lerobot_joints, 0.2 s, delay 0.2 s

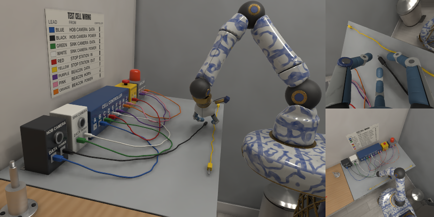R joints 24 36 39 128 112 -76 164, 380 -126 45, -13 -73 -67, 11 66 -74, 40, tips 0 -28 146, 24 14 146, -24 14 146. Torso joints 525. Base. Camera 317 974 433, 23 -92 -32, -96 -26 7
{"j1.pos": 24.1, "j2.pos": 36.4, "j3.pos": 38.5, "j4.pos": 127.6, "j5.pos": 111.6, "j6.pos": -75.8, "j7.pos": 164.2, "grip.pos": 28, "thumb_x.pos": 0.0, "thumb_y.pos": -28.1, "thumb_z.pos": 146.3, "index_x.pos": 24.1, "index_y.pos": 13.8, "index_z.pos": 146.4, "middle_x.pos": -23.9, "middle_y.pos": 13.7, "middle_z.pos": 146.5, "t1.pos": 524.8, "forward.pos": 0.0, "left.pos": 0.0, "turn_left.pos": 0.0}

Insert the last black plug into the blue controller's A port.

{"j1.pos": 25.2, "j2.pos": 38.5, "j3.pos": 38.4, "j4.pos": 125.6, "j5.pos": 110.7, "j6.pos": -76.7, "j7.pos": 164.6, "grip.pos": 23, "thumb_x.pos": 0.0, "thumb_y.pos": -24.2, "thumb_z.pos": 146.3, "index_x.pos": 20.1, "index_y.pos": 11.8, "index_z.pos": 146.3, "middle_x.pos": -19.9, "middle_y.pos": 11.7, "middle_z.pos": 146.4, "t1.pos": 525.3, "forward.pos": 0.0, "left.pos": 0.0, "turn_left.pos": 0.0}
